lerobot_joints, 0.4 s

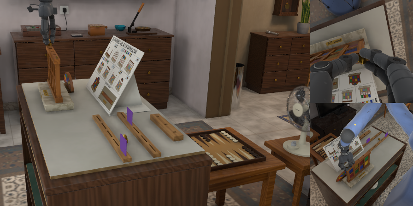R joints 120 10 -104 118 -69 22 130, 556 114 265, -1 0 -100, 36 93 0, 6, tips 0 -17 176, 15 5 175, -15 18 178. Torso joints 687. Base. Camera 348 -1749 610, 36 87 -34, 93 -37 4
{"j1.pos": 119.9, "j2.pos": 10.4, "j3.pos": -103.9, "j4.pos": 118.5, "j5.pos": -68.5, "j6.pos": 22.2, "j7.pos": 129.7, "grip.pos": 4, "thumb_x.pos": 0.0, "thumb_y.pos": -17.0, "thumb_z.pos": 176.0, "index_x.pos": 15.2, "index_y.pos": 5.2, "index_z.pos": 175.2, "middle_x.pos": -15.2, "middle_y.pos": 17.9, "middle_z.pos": 177.6, "t1.pos": 686.8, "forward.pos": 0.0, "left.pos": 0.0, "turn_left.pos": 0.0}

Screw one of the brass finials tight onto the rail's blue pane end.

{"j1.pos": 118.0, "j2.pos": 10.5, "j3.pos": -102.0, "j4.pos": 118.2, "j5.pos": -71.3, "j6.pos": 21.0, "j7.pos": 160.7, "grip.pos": 2, "thumb_x.pos": 0.0, "thumb_y.pos": -14.6, "thumb_z.pos": 174.9, "index_x.pos": 15.2, "index_y.pos": 8.9, "index_z.pos": 176.6, "middle_x.pos": -15.2, "middle_y.pos": 15.2, "middle_z.pos": 176.9, "t1.pos": 686.2, "forward.pos": 0.1, "left.pos": -0.1, "turn_left.pos": 0.0}
